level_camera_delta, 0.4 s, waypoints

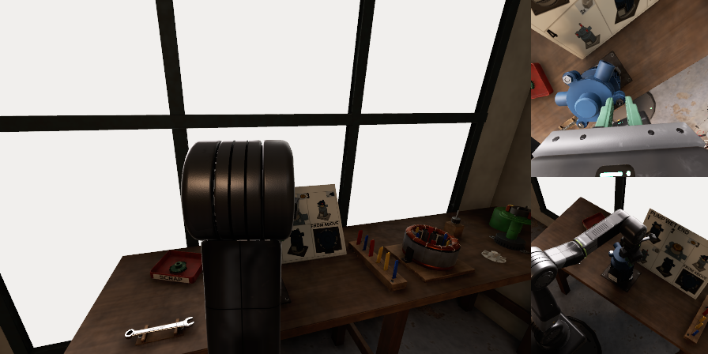R 37 365 570, 0 100 1, 96 0 -29, 21. Base. Camera 1350, 0 30 95, 100 0 0

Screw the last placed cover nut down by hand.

R500500500500392499500
